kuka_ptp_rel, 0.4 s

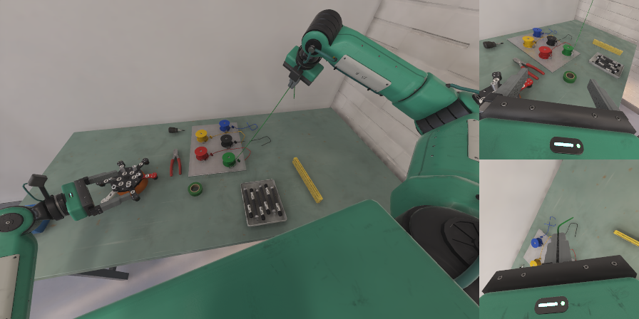R joints 86 66 -66 110 -114 93 100, 624 -415 361, 52 -18 -84, -77 -52 -37, 1. L joints 1 36 7 118 96 -69 131, 511 248 189, 39 -87 -30, -91 -41 1, 110. Torso joints 654. Base. Head -20 50. Camera 126 -26 640, 60 -22 -77, -34 -94 0

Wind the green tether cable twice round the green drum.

R: PTP_REL {A1 -0.12, A2 0.09, A3 -0.02, A4 0.01, A5 -0.05, A6 -0.14, A7 -0.04}
R: GRIP(0.0)
